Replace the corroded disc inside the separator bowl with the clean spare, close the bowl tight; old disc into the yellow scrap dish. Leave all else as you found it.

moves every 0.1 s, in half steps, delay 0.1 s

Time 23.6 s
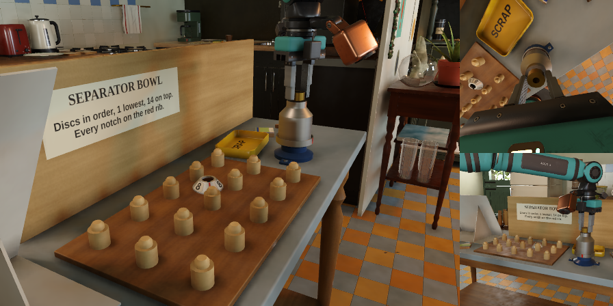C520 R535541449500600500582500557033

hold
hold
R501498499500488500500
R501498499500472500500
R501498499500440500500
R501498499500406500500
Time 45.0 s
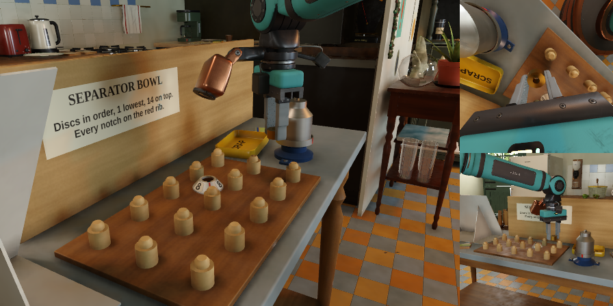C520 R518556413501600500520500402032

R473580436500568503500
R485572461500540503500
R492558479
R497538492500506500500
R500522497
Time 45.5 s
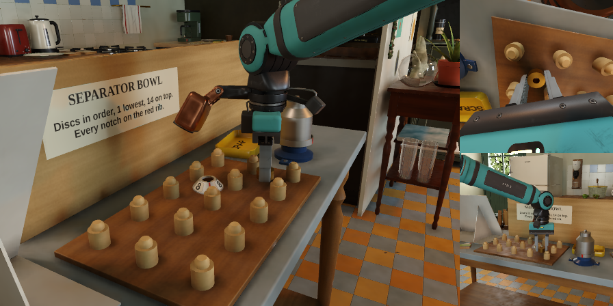C520 R514570405500600500490500401032

R501508499
hold
hold
hold
R501498499500500500514
hold
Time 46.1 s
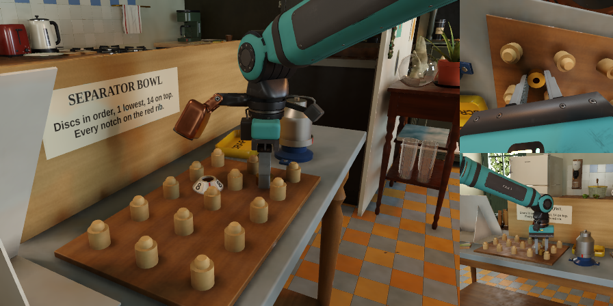C520 R514572405500600500490500401032

hold
hold
R501490499
R501476499
R506454508501502501500
R513428521
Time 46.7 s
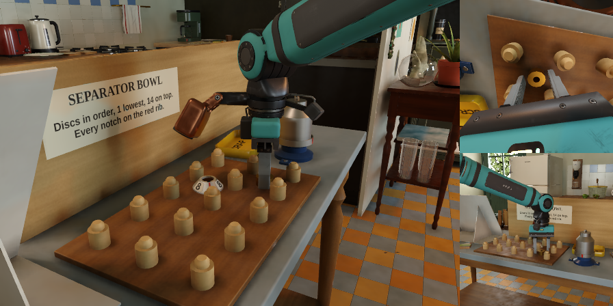C520 R514571405500600500490500401046

R522410543500506500506
R533404561500508500500
R539404578500510500510
R545404586500510500500
R546406591500510500504
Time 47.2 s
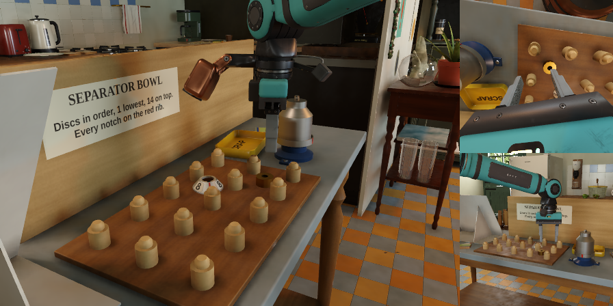C520 R518554415499600500485500401056

R548408592501510499500
R548422592501510499504
R548440595501512499500
R548468592501512499500
R545496589501510499500
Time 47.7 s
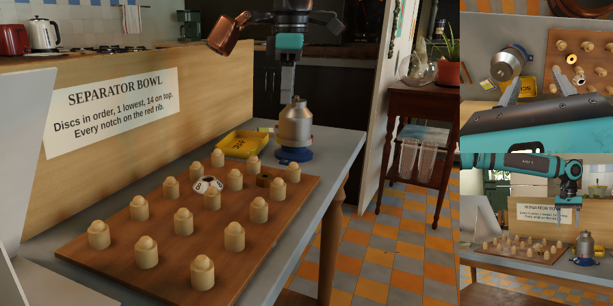C520 R528537434499600500478500402064

R539522572500508500500
R528542552
R516544529
R509536511
R503522503501500499500
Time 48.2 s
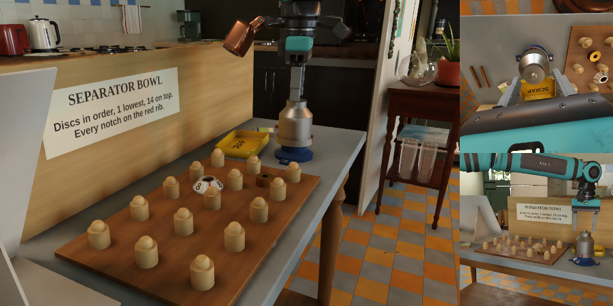C520 R535542449499600500472500404064

hold
R501502499
hold
hold
R500498497500500500460
R500498497500500500460
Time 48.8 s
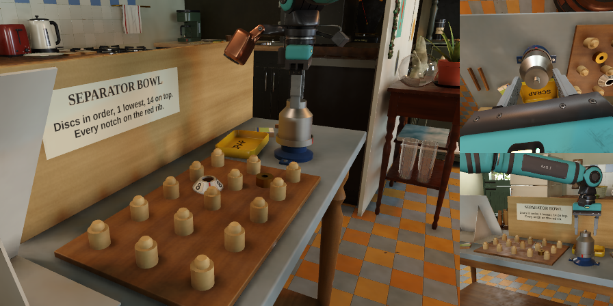C520 R535545450500600500472500404064

R500498497500500500460
R503496497500500500460
R503496497501500501490
R503496497501500501490
R501492499500500500490
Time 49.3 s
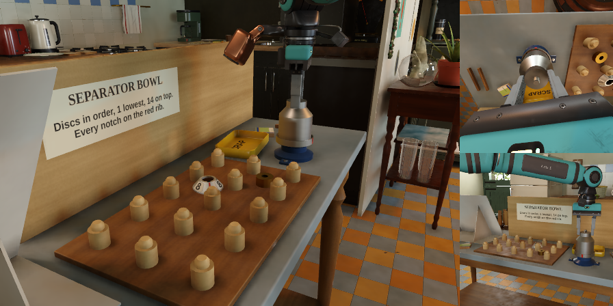C520 R535545449500600500472500404045

R501488499
R501466499
R501434499
R501400496
R501372499
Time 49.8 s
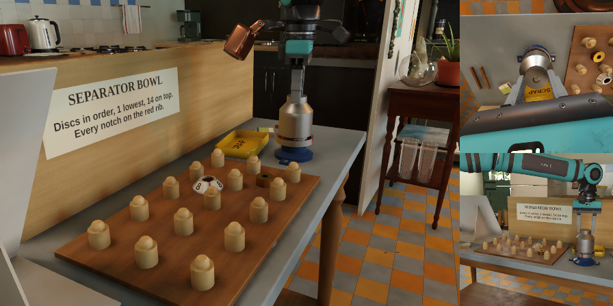C520 R535540450500600500472500404045

R503376497
R501398499
R501434496
R500464497
hold
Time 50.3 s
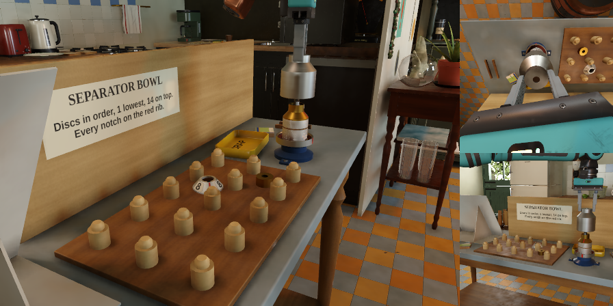C520 R535519450500600500472500404045

hold
R503496497
hold
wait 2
R492494485
R482490469
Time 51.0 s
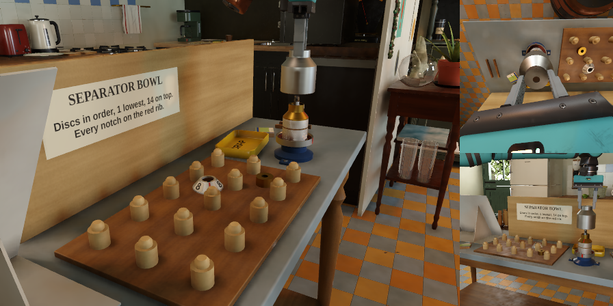C520 R535517449500600500472500404045

R464486439
R449482414501500501500
R435486394
R427490385
R424502382
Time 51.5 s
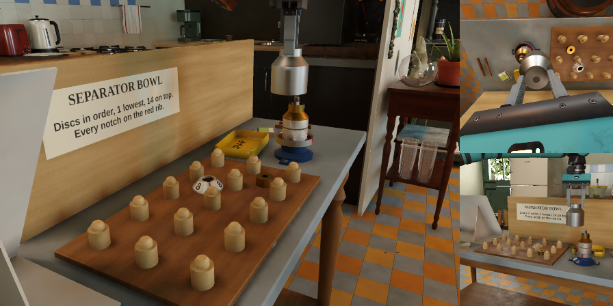C520 R526515435500600501472501404045

R426512380
R426522380
R426528380
R426532380
R426534380
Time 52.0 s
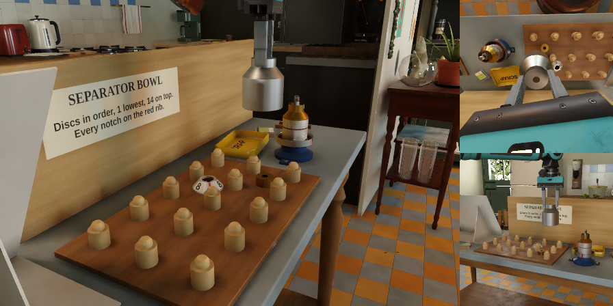C520 R511519413500600501472501404045

R426534380
R426534383
R424534382
R424536382
R426536383
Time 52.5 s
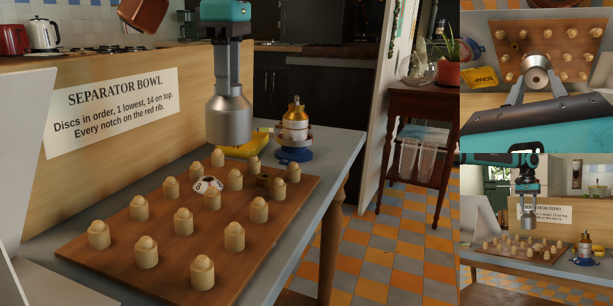C520 R494527386500600501472501404045

R429538386
R441548403
R453562425
R472580454
R485588478
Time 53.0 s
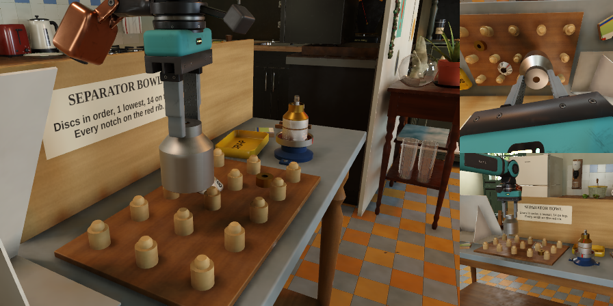C520 R480538366500600501472501404045

R496580493
R501564499
R503542500
R503524500
R501510499
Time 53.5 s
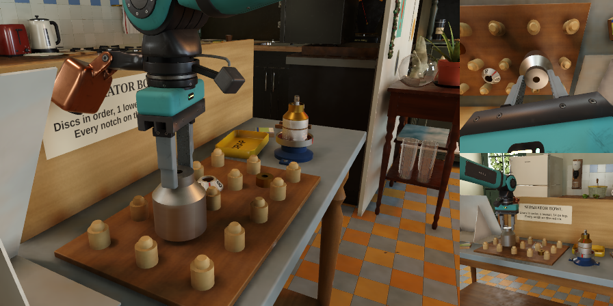C520 R479553364500600500472500404045

hold
hold
R501502499500500500517
hold
hold
hold
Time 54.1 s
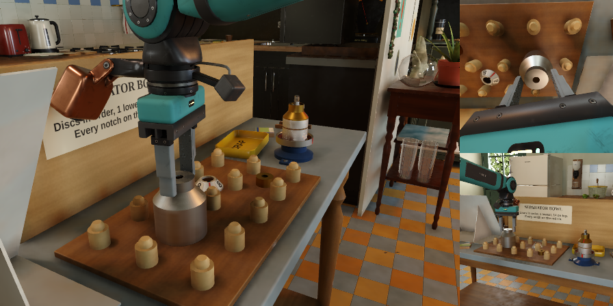C520 R479554364500600500472500404062

R501494499
R503484500
R504470504500504500500
R516454521500518500500
R529448542500534500503
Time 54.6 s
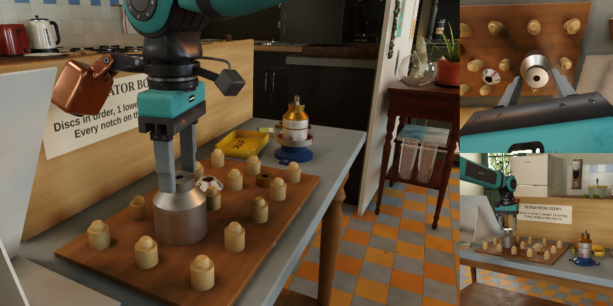C520 R479551365500600500471500404062

R549456571500556500500
R563470593500574500500
R575484610500586500500
R580490617501590499500
R580492619501592499500
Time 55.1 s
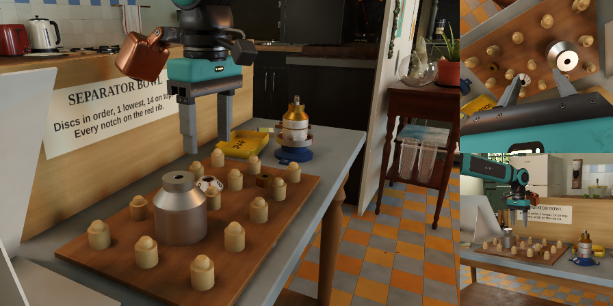C520 R491544382499600500431499427065

R580492619501592499503
R581492621501594499500
R581492621501594499504
R581492621501594499500
R581494621501592499500
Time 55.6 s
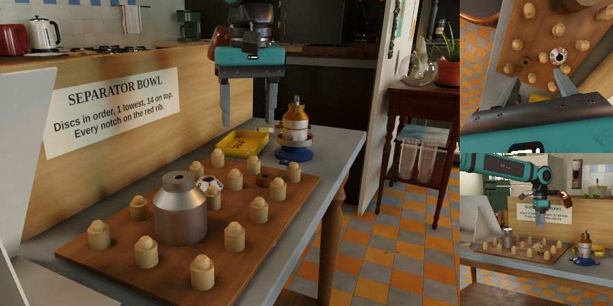C520 R507543407499600499401499487069

R580492619501592499500
R580492619501592499500
R580492619501594499503
R581494618501592499500
R577502611501588499500
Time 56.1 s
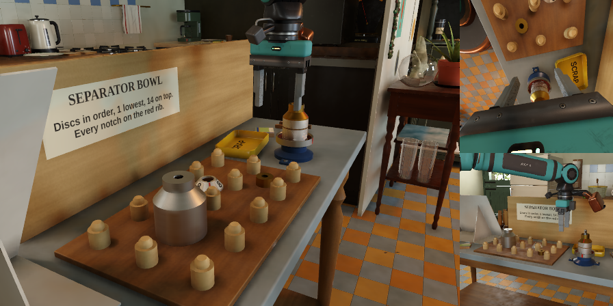C520 R525541434499600500418499557072

R568512600500578497494
R552538574500558497500
R532562547501538499497
R516572521
R507566507
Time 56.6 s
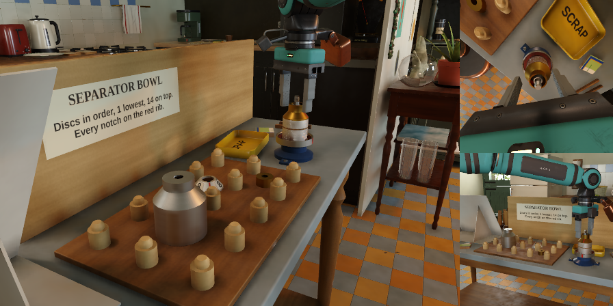C520 R535548449500600500446500584063

R503546500
R501528499500500500500
R501512499
hold
hold
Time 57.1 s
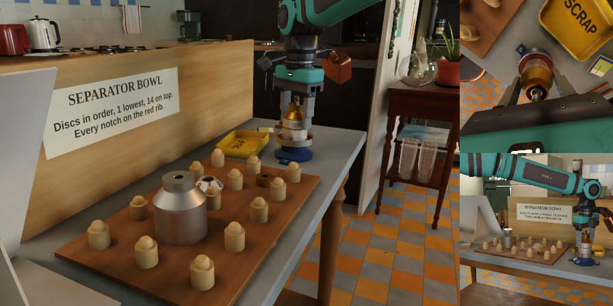C520 R535557450500600500448500585063

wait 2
R500496497
R500494497
R500494497500500500495
R501494499
R501494499500500500495
hold
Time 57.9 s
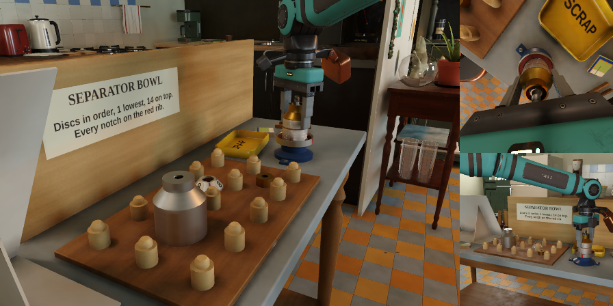C520 R535556450500600500448500585056

R501496499500500500495
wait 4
R503494497
hold
R503490497
R500484497
R500462497
R500436497
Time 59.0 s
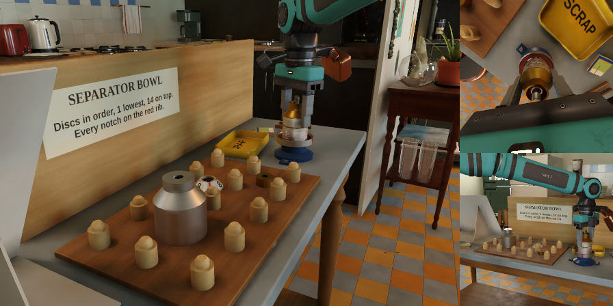C520 R535554450500600500448500585056

R501408499
R503396497
R503408497
R503430497
R501460499
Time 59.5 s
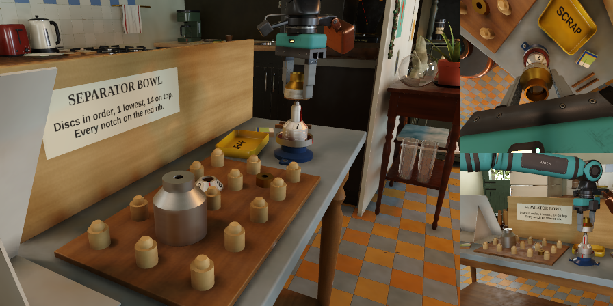C520 R535538449500600500448500585056

hold
hold
hold
R502492483500508500490
R505490469500518500500
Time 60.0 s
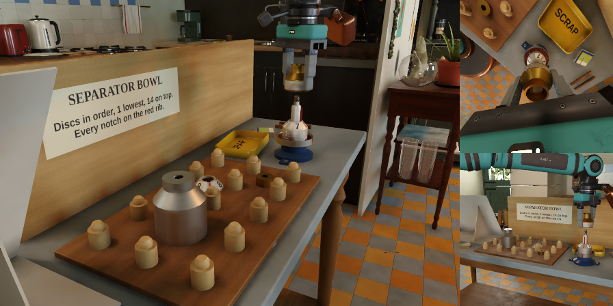C520 R535535450500600500448500585056

R508490442500536500500
R511496422500552500500
R513514413500566500500
R512536418500574500500
R511566433500576500500
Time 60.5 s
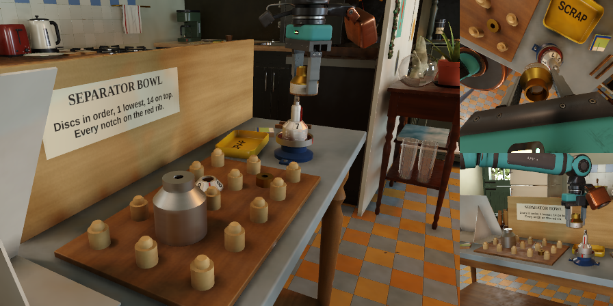C520 R537535436500600501478499598056

R508590447500578500500
R506608462500576500500
R505616469500572500500
R505616477500560500500
R502606483500544500500
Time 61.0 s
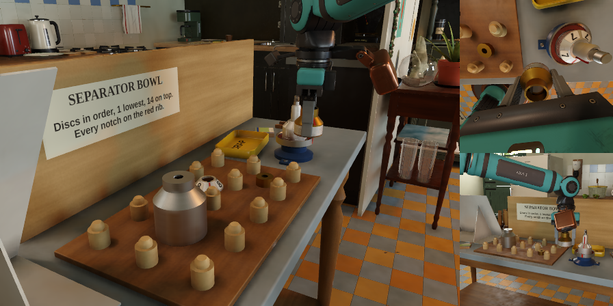C520 R538556427500600501533499595056

R503584489500526500500
R503560494
R503536497
R501518499
hold
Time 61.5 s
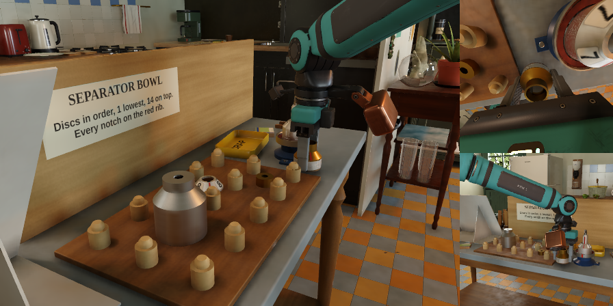C520 R538572426500600501547499588056

hold
hold
R500496494
R498496490
R497496489
R497494489499500501500
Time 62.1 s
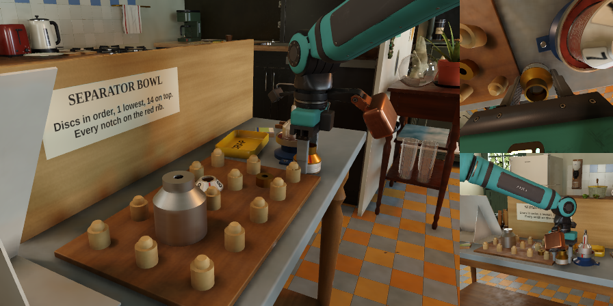C520 R538573425500600501547499588056

hold
hold
R500494494
R500492497
R501488499
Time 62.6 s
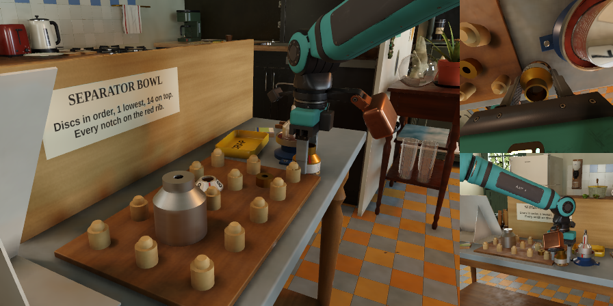C520 R537572424500600500547500588056

R501482499
R501464499
R503444500
R503432500
R503432500
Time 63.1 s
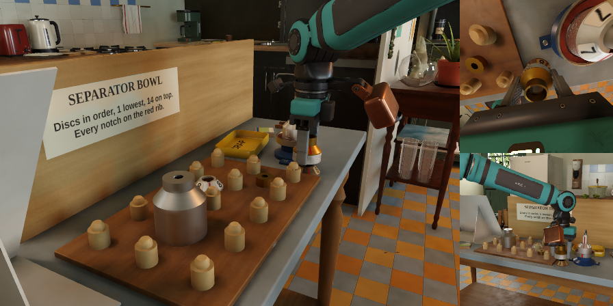C520 R537566424500600500547500588056

R501450499
R501472499
hold
hold
hold
R490494490
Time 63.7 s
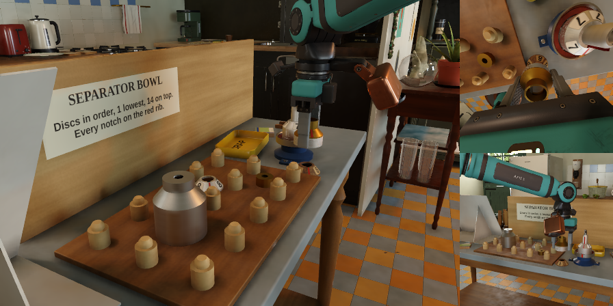C520 R537559424500600500547500588056

R473494482500498500500
R444490466500494500500
R418488453500490500500
R395486442500486500500
R385486435501486501500
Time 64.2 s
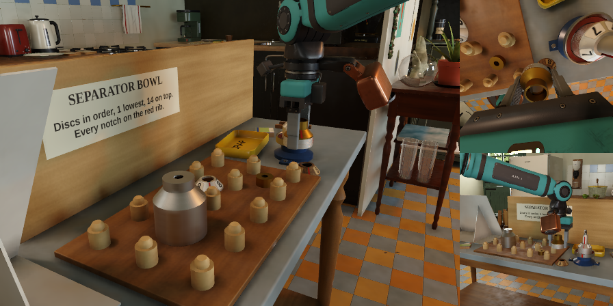C520 R530558420500600500545500590056

R379486433501486501500
R379484433500486503500
R382484435499486501500
R389486439499486501500
R412488450
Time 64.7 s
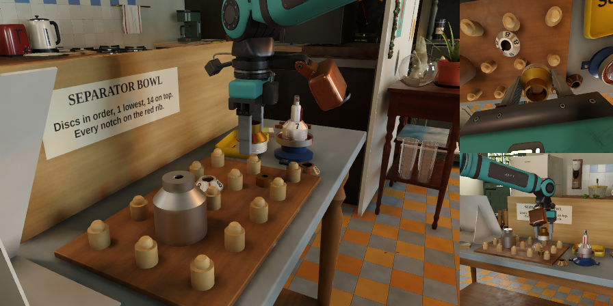C520 R505556407501600501535499594056

R438490464499492501500
R468492478
R486494489
hold
hold
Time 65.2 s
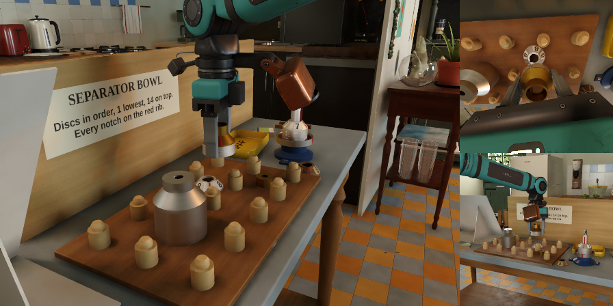C520 R492554400500600500530500595056

hold
R496506502
R489516503
R479536505
R475552506501500501500
R479564505
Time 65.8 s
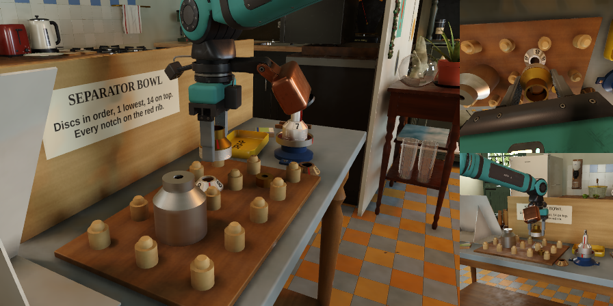C520 R490557401500600500530500595056

R486566503
R494556500
R499542499
R500526497
R501514499
